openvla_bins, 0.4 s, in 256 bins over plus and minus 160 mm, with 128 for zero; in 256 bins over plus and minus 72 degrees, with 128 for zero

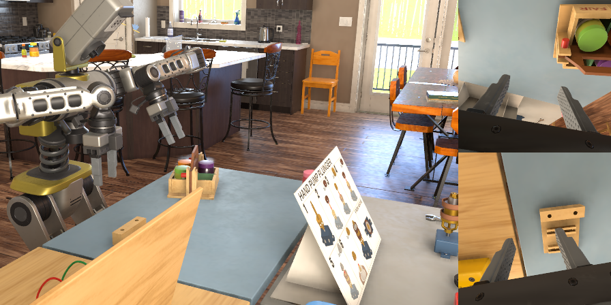R -314 61 1293, -2 96 28, 30 -26 92, 58. L -167 -48 1597, 41 90 12, 30 -26 92, 70. Base. Camera 629, 2 -96 -28

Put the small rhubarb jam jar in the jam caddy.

128 128 128 128 128 128 136 128 128 128 128 129 128 162 156 125 110
